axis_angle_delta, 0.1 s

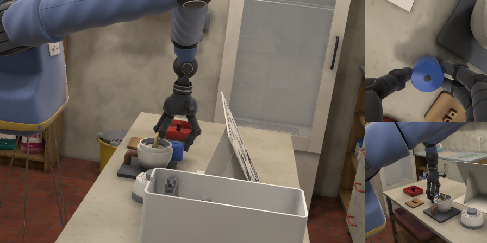R 565 -33 827, 0 -1 -100, -91 -41 0, 45, tips 0 -34 176, 15 34 178, -15 34 178. Camera 623 -1886 1493, -2 95 -30, 99 6 11

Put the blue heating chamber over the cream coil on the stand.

position: 0.0 -0.1 2.3; gripper: 3.0; thumb: 0.0 2.7 -1.0; index: 0.0 -2.3 -0.7; middle: 0.0 -2.3 -0.7
